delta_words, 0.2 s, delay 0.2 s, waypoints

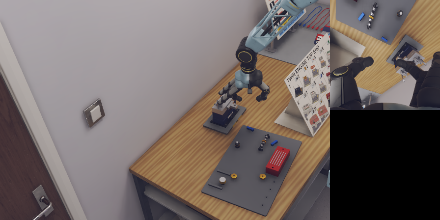R 196 1238 1464, 2 99 12, -99 0 14, 59, tips 0 -43 167, 30 124 157, 0 40 168, -30 121 160. Camera 1424, -9 65 76, 99 14 0

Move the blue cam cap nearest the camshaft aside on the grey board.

R right 71 down 45 near 92 tipnear 5 ccw 27 tipright 2 close 1t500500499i500500500m500500499r500504496
